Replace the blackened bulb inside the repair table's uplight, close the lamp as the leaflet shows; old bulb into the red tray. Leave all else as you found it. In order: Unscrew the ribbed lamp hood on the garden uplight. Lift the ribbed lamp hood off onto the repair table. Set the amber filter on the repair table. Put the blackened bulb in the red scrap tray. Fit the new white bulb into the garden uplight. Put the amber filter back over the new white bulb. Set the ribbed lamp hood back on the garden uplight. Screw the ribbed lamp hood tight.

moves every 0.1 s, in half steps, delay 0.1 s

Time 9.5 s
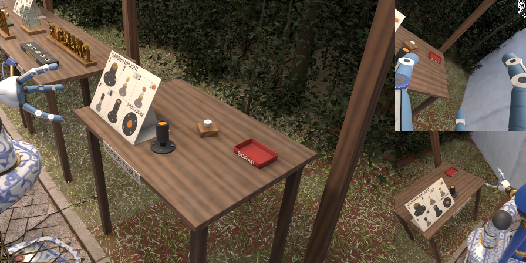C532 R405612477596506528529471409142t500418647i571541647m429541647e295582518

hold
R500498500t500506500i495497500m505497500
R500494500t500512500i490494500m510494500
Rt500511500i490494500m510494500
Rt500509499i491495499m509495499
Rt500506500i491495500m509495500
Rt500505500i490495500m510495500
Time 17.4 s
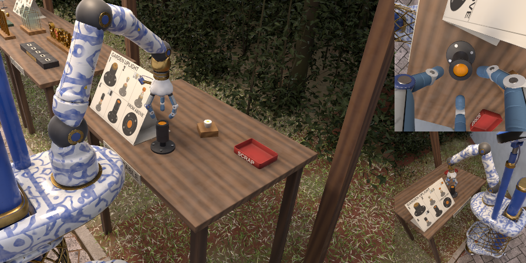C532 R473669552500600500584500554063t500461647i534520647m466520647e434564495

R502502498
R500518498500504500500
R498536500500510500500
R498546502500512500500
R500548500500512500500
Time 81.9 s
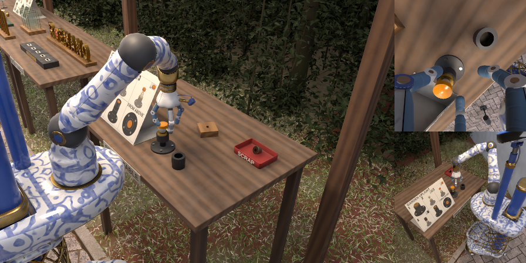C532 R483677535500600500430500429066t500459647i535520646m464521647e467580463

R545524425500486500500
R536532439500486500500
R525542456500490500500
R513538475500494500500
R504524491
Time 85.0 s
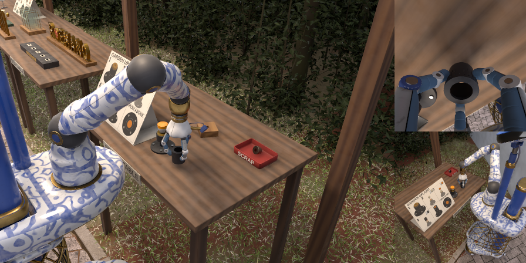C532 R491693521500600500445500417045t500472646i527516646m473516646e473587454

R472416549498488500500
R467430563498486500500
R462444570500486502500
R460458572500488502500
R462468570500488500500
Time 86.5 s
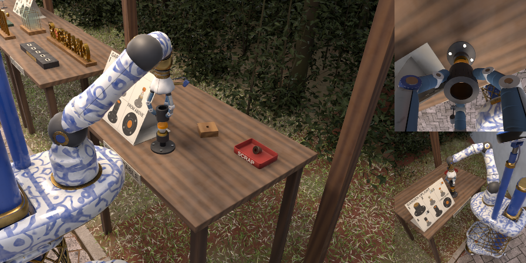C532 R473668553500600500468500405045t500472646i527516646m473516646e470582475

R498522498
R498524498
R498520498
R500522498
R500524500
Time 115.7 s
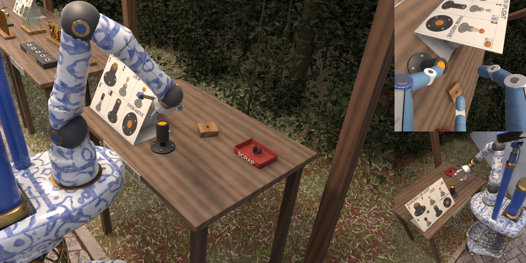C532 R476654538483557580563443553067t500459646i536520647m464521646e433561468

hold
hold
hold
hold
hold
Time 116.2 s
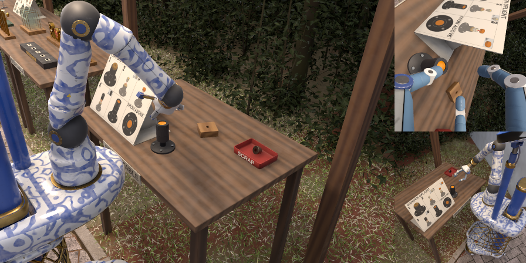C532 R476654538483557580563443554067t500459646i536520647m464521646e433561468

hold
hold
hold
hold
hold
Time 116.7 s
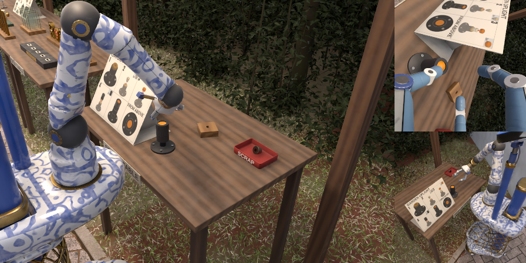C532 R476654538483557580563443554067t500459646i536520647m464521646e433561468

done
